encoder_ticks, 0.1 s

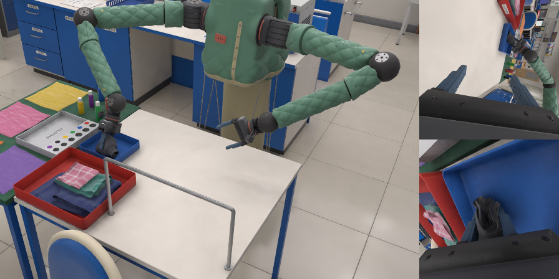R joints 91 54 -122 112 42 -50 -8, 773 -297 34, 51 0 -86, -86 1 -51, 36. L joints 110 70 -141 129 155 -11 171, 576 213 159, 25 -83 -50, -4 -53 85, 90. Torso joints 727. Base. Camera 2056 918 1242, -74 -39 -56, -49 87 4
3087,2660,659,3322,2527,1474,1958,36,3296,2846,443,3521,3808,1923,3995,90,727,0,0,2048

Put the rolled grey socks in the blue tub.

3099,2657,654,3321,2574,1468,1931,66,3297,2846,443,3521,3808,1923,3995,90,727,0,0,2048
